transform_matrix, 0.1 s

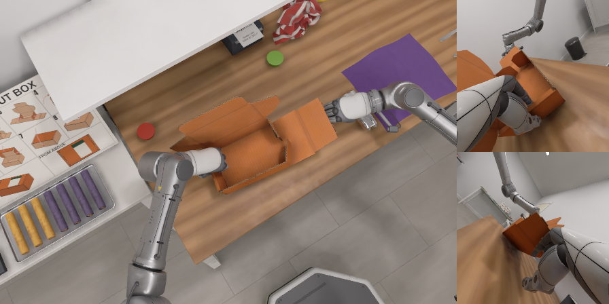R 625 -238 72, 38 57 -73, 10 76 64, 31, tips 13 18 134, 16 83 135, 7 47 80, -11 43 71. L 668 82 41, 4 -18 -98, 23 96 -16, 1, tips 16 -36 134, 18 -56 132, 7 -49 67, -11 -46 61. Base. Camera 362 193 1136, 29 -14 -95, -53 -85 -3
right matrix: -0.918 0.102 0.383 0.625 0.320 0.760 0.566 -0.238 -0.234 0.642 -0.730 0.072; gripper: 0.031; thumb: 0.013 0.018 0.134; index: 0.016 0.083 0.135; middle: 0.007 0.047 0.080; ring: -0.011 0.043 0.071
left matrix: -0.972 0.230 0.042 0.668 0.219 0.959 -0.179 0.082 -0.081 -0.165 -0.983 0.041; gripper: 0.001; thumb: 0.016 -0.036 0.134; index: 0.018 -0.056 0.132; middle: 0.007 -0.049 0.067; ring: -0.011 -0.046 0.061
base: 0.000 0.000 0.000

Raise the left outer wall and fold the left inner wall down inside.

right matrix: -0.917 0.098 0.386 0.629 0.325 0.745 0.583 -0.209 -0.230 0.660 -0.715 0.087; thumb: 0.014 0.018 0.134; middle: 0.007 0.047 0.081
left matrix: -0.972 0.230 0.041 0.668 0.219 0.958 -0.183 0.082 -0.082 -0.169 -0.982 0.039; gripper: 0.000; thumb: 0.016 -0.050 0.130; index: 0.019 -0.050 0.130; middle: 0.007 -0.049 0.068
base: 0.000 0.000 0.001
